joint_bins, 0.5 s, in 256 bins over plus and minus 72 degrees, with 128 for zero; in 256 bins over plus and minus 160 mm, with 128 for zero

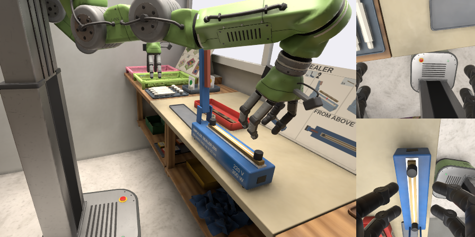R joints 38 31 54 13 135 144 -102, 515 -475 166, -5 28 -96, -98 -18 0, 45, tips 19 -30 147, 18 31 147, -18 29 147, -18 -29 146. L joints -2 -60 91 87 105 165 -163, 341 185 169, 0 0 -100, 0 -100 0, 126, tips 18 74 147, 18 -74 147, -18 -74 147, -18 74 147. Torso joints 730. Base. Camera 212 -887 381, 22 89 -39, 97 -22 3

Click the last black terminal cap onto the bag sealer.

129 114 147 128 117 142 117 91 128 128 128 128 128 128 128 128 128 128 128 128 128 128 128 127 128 128 128 255 128 128 128 128 128 128 128 128 128 128 128 128 128 128 128 128
